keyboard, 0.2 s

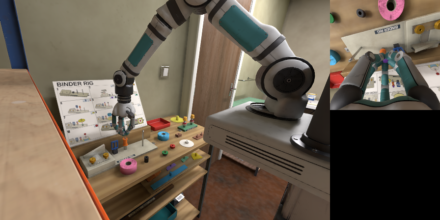R -170 338 652, 0 100 -1, -91 0 42, 12, tips 0 -11 147, 12 -4 147, 9 12 147, -9 12 147, -12 -4 147. Base. Camera 458, 2 31 95, 100 -7 0

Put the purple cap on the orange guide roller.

> a1 f8 w13 x11
